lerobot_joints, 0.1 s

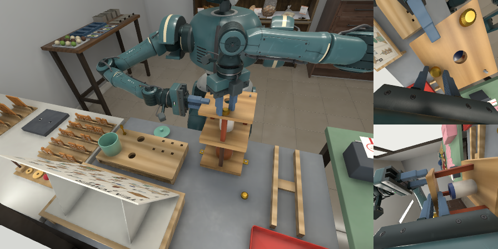R joints 63 54 -80 124 -17 21 -2, 354 13 1018, 1 100 0, 0 0 -100, 12. L joints 108 31 -86 107 -71 98 -57, 393 84 1041, 0 0 -100, -71 70 0, 35. Torso joints 340. Base. Camera 851 144 1418, -66 -28 -69, -32 94 -7
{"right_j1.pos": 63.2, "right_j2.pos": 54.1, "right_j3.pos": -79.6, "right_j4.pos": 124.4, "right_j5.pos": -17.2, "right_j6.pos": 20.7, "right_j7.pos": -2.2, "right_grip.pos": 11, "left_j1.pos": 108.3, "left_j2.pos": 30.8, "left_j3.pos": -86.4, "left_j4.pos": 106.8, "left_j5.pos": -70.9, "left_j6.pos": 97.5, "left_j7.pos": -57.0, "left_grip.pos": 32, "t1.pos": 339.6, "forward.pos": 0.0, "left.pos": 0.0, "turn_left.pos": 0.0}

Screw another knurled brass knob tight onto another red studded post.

{"right_j1.pos": 63.6, "right_j2.pos": 54.1, "right_j3.pos": -80.0, "right_j4.pos": 124.4, "right_j5.pos": -17.3, "right_j6.pos": 20.6, "right_j7.pos": -1.9, "right_grip.pos": 0, "left_j1.pos": 111.2, "left_j2.pos": 30.9, "left_j3.pos": -89.7, "left_j4.pos": 106.8, "left_j5.pos": -69.3, "left_j6.pos": 95.2, "left_j7.pos": -28.4, "left_grip.pos": 32, "t1.pos": 339.6, "forward.pos": -0.1, "left.pos": 0.0, "turn_left.pos": 0.0}
